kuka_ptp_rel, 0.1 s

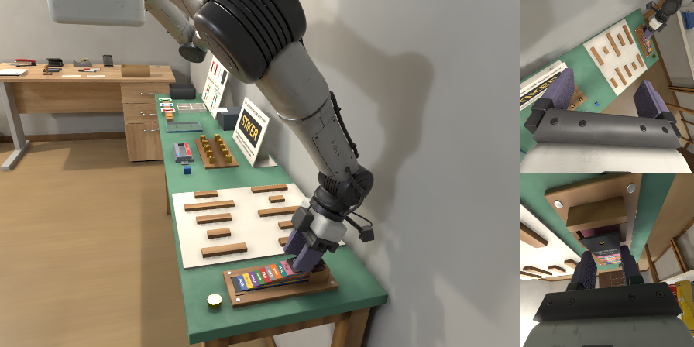R joints 54 61 -105 79 89 -65 -162, 337 -486 42, -41 0 -91, 1 -100 0, 39. L joints 39 33 -51 141 51 -83 -136, 362 35 372, 29 -61 -74, -67 -68 30, 94. Torso joints 530. Base. Camera 84 -975 465, 29 86 -42, 95 -29 6

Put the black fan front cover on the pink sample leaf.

R: PTP_REL {A1 -0.07, A2 -0.23, A3 0.06, A4 -0.38, A5 0.10, A6 0.01, A7 -0.17}
R: GRIP(29.0)
